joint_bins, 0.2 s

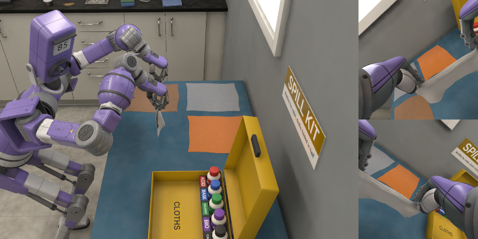R joints 139 35 -67 104 72 -103 63, 554 -95 1023, -1 0 -100, 100 -1 -1, 0, tips 15 44 123, 24 55 125, 6 55 124, -10 43 56. L joints 142 35 -70 104 -107 101 -116, 554 89 1023, 0 1 -100, -100 0 0, 0, tips 14 -47 121, 23 -53 126, 3 -47 123, -12 -47 122. Torso joints 248. Base. Camera 623 -1212 1838, 1 78 -62, 100 -2 0

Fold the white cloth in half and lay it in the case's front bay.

130 126 129 122 128 128 124 1 128 128 128 128 128 128 128 128 128 128 128 128 130 126 128 122 128 128 124 0 128 128 128 128 128 128 128 128 128 128 128 128 128 128 128 128
